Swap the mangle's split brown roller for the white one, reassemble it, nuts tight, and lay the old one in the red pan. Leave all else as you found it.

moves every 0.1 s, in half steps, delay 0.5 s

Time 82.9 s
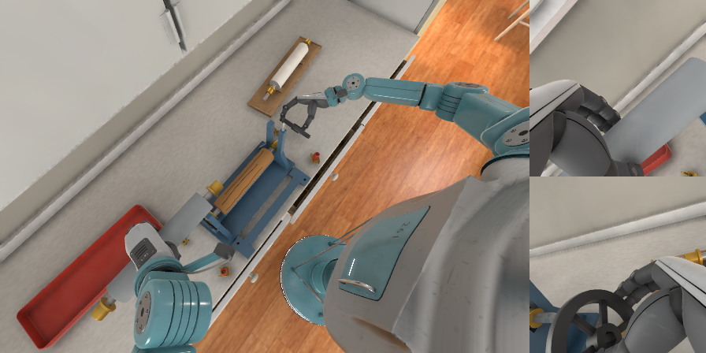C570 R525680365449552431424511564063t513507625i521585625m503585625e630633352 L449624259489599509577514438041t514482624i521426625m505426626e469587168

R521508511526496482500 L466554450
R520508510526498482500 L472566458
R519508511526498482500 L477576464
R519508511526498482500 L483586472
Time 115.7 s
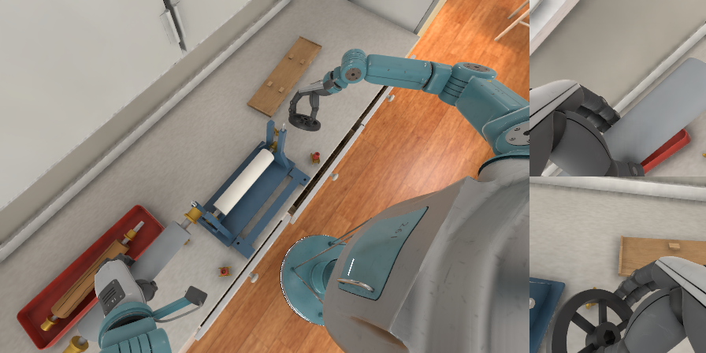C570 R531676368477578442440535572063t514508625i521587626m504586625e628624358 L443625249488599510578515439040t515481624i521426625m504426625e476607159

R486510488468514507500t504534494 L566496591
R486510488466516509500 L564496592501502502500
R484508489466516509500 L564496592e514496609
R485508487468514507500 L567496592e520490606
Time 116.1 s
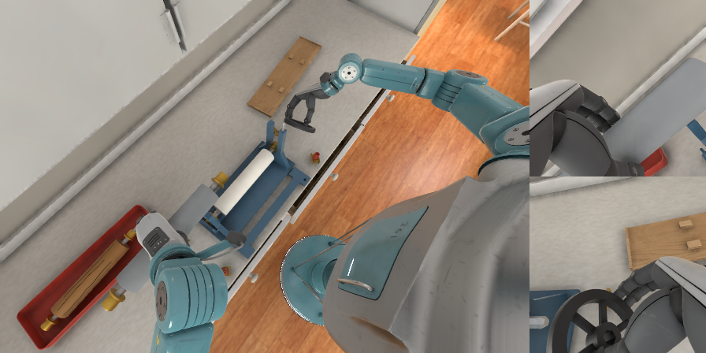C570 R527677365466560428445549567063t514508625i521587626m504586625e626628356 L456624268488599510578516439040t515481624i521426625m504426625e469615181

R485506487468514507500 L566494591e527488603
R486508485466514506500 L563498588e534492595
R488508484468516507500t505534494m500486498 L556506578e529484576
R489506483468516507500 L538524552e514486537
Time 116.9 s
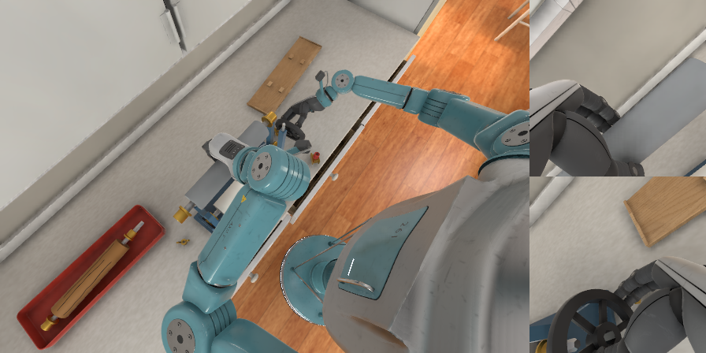C570 R520679360445517419451572549063t514508625i521587626m504586625e621638350 L482625307487599510577516438040t515481624i521426625m504426625e474615228

Le500498500
hold
R500498500498500501500
hold
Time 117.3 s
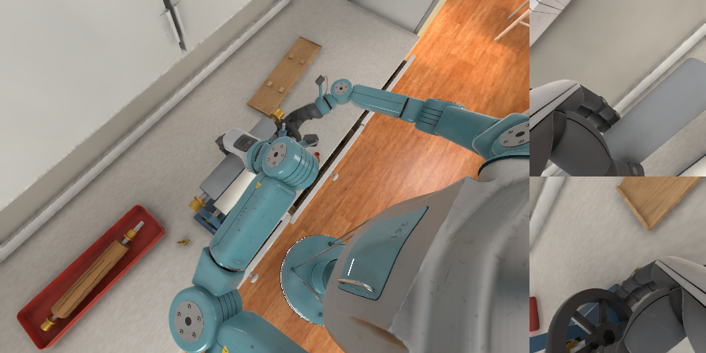C570 R518680357438501422451578540063t515508625i521587626m503586625e620643346 L486632312487599511577517439040t515481624i521426625m504426625e476615233

hold
L502494499
hold
L502492499
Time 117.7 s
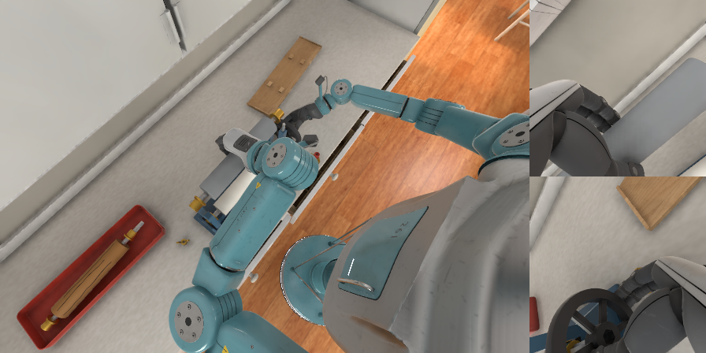C570 R518680357438501422451577540063t515508625i521587626m503586625e620643346 L486632312487598511577517439040t515481624i521426625m504426625e476615232

hold
hold
hold
R500498497498500497500 L500498500
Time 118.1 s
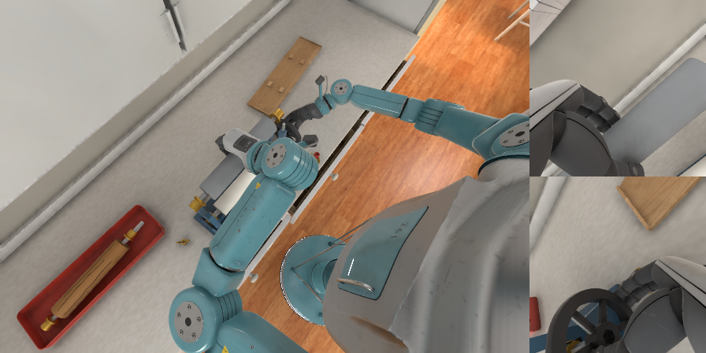C570 R518679357438500422451577540063t515508625i521587626m503586625e620643346 L486632312487599511577517439040t515481624i521426625m504426625e476616232

R500498497495500494500 L500504503
R500498497495500494500 L501524502
R500498497495498494500 L503546500
R502498496495498494500 L502560499
R500496497494500492500 L499562498
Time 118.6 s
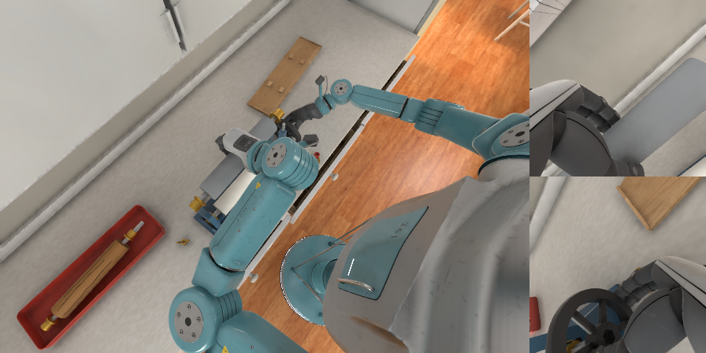C570 R518679357438500422451577540063t515508625i521587626m503586625e620643346 L486632312487599511577517439040t515481624i521426625m504426625e476615232

R500496497494500492500 L500562500e504526482
R500496497495500494500 L502562499e505524484
R500498497495500494500 L502560499e506526485
R500498497495500494500 L502554499e507524487
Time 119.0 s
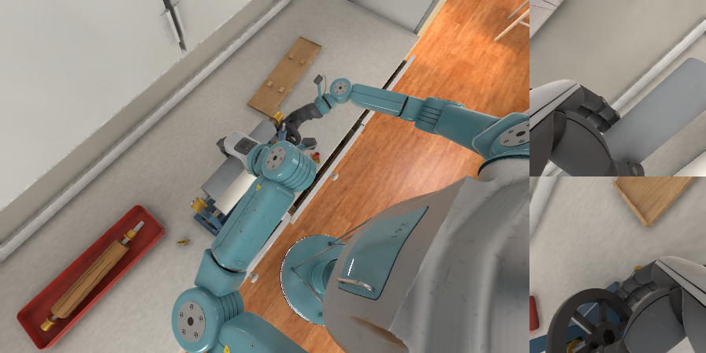C570 R518679356438501422454581537063t515508625i521587626m503586625e620642347 L486637312487599511577517439040t515481624i521426625m504426625e477618231

R502498499494500495500 L502542499
R502496499494498495500 L502528499
L502512499
R499498498499500498500 L500502500
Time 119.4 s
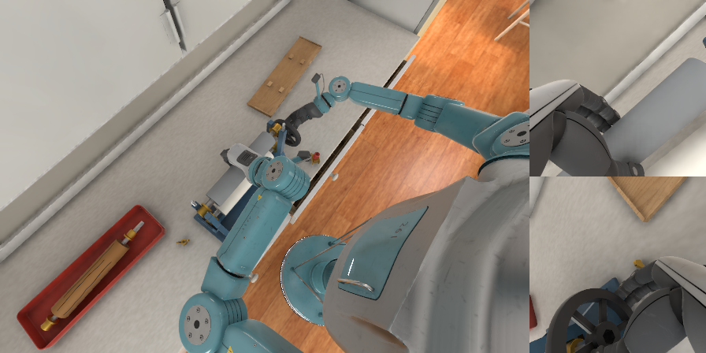C570 R518679356438501421458585533063t515508625i521587626m503586625e619641348 L486652312487598511577517439040t515481624i521426625m504426625e478625228

Rt502534494m501487498
R500498497 L502496499
hold
hold
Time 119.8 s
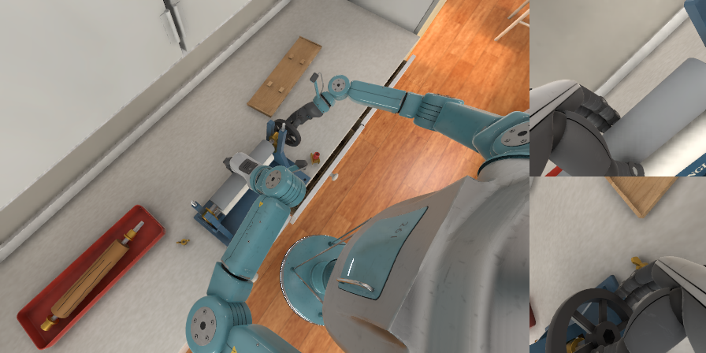C570 R518679356439500421462588530063t515508625i521587626m503586625e618640349 L486662312487599511577517439040t515481624i521427625m504426625e480629226

hold
R498498497
R495500494
R491500489
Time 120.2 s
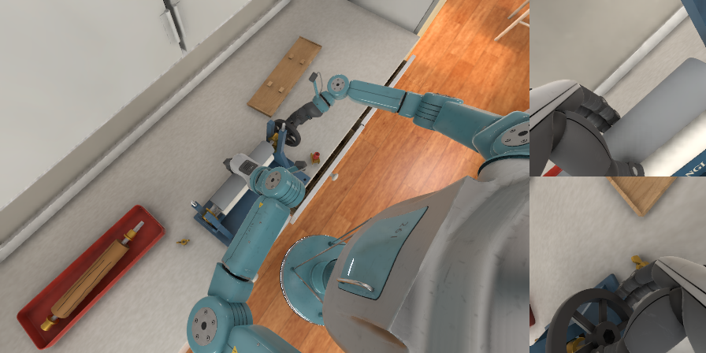C570 R518679355439500421463588529063t515509625i521587626m503586625e618640349 L486663312487598511577517439040t515481624i521427625m504426625e480630225

R491498489
R493498488
R491498485
R492498486
R493498488
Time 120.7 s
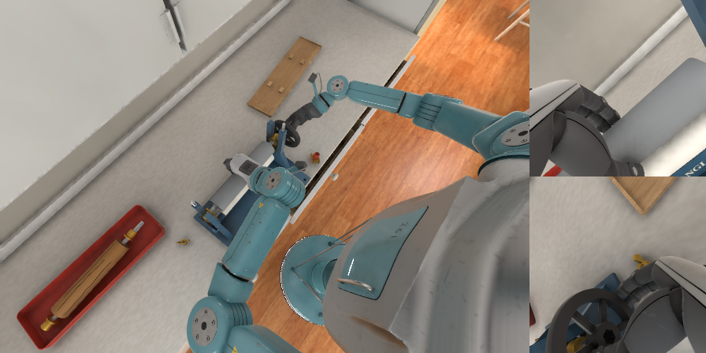C570 R517679354439500421462588529063t515509625i521587626m503586625e618640349 L486663312487598511577517439040t515481624i521427625m504426625e480630225

hold
hold
hold
R491500485
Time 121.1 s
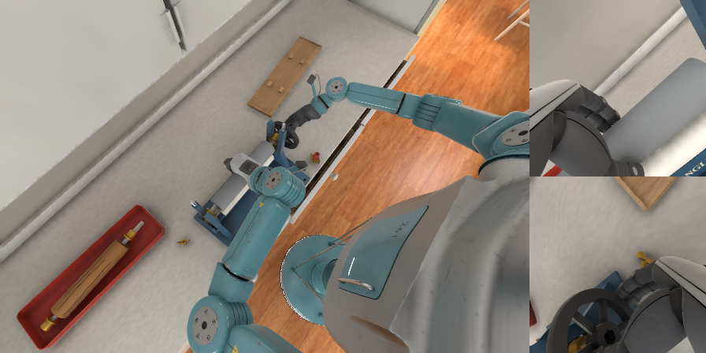C570 R516679353438500421463588529063t514508625i521587626m503586625e618641349 L486663312487598511577517439040t515481624i521427625m504426625e480630225

R486498478 Lt501467489m501510497
R483498475
R482498476
R483498475
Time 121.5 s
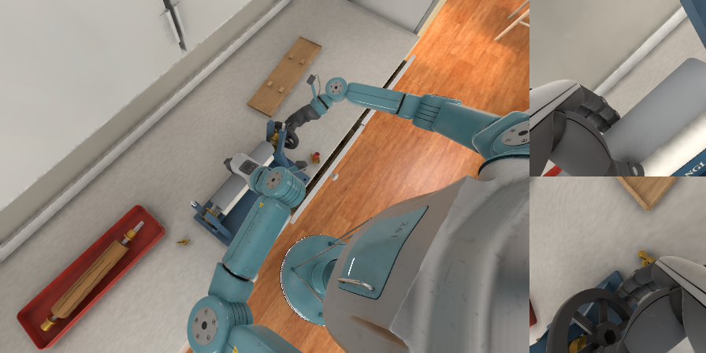C570 R516679353438500421462588529063t514509625i521587626m503586625e617641348 L486663312487598511577517439040t515481624i521427625m504426625e480630225

R483498475
R484500477
R486500478
R488498481
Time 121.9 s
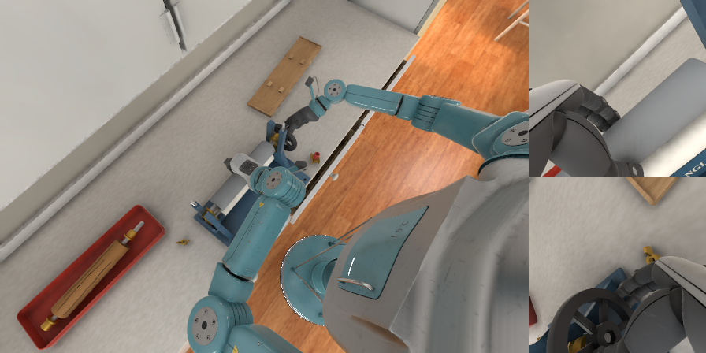C570 R514679351438500421462588529063t514508625i521587626m503586625e617641348 L486663312487598511577517439040t514481624i521426625m504426625e480630225

R491498485
R491500485 L499496498500502500500
hold
hold
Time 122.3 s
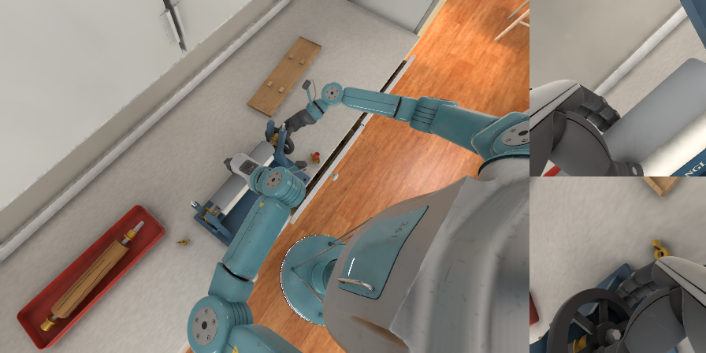C570 R512679348438500421462588529063t514508625i521587626m503586625e616642348 L486663312487598511577517439040t514481624i521426625m504426625e480630225

R494500489
R498500494 Lt503467490m500511497
R500500497
R502500499502500499500t505534494m501486498
